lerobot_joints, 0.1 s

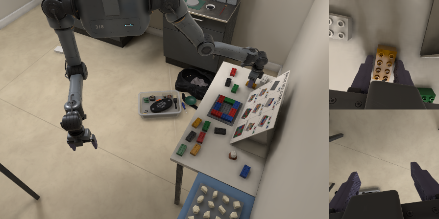R joints 7 0 -6 94 2 -101 4, 469 -206 119, 0 0 -100, 0 -100 0, 94. L joints -2 31 90 45 -9 -76 -32, 41 790 21, 0 0 -100, 75 -66 0, 40. Torso joints 659. Base. Camera 1117 143 1193, -62 5 -79, 9 100 -1
{"right_j1.pos": 6.6, "right_j2.pos": -0.4, "right_j3.pos": -5.9, "right_j4.pos": 94.4, "right_j5.pos": 1.8, "right_j6.pos": -101.0, "right_j7.pos": 4.2, "right_grip.pos": 100, "left_j1.pos": -2.0, "left_j2.pos": 31.2, "left_j3.pos": 89.6, "left_j4.pos": 44.7, "left_j5.pos": -9.4, "left_j6.pos": -75.6, "left_j7.pos": -31.6, "left_grip.pos": 43, "t1.pos": 659.4, "forward.pos": 0.0, "left.pos": 0.0, "turn_left.pos": 0.0}

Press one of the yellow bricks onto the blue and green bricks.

{"right_j1.pos": 6.6, "right_j2.pos": -0.3, "right_j3.pos": -5.9, "right_j4.pos": 94.4, "right_j5.pos": 1.8, "right_j6.pos": -101.0, "right_j7.pos": 4.2, "right_grip.pos": 100, "left_j1.pos": -2.0, "left_j2.pos": 31.3, "left_j3.pos": 89.5, "left_j4.pos": 44.4, "left_j5.pos": -9.4, "left_j6.pos": -75.5, "left_j7.pos": -31.6, "left_grip.pos": 0, "t1.pos": 659.4, "forward.pos": 0.0, "left.pos": -0.2, "turn_left.pos": 0.0}
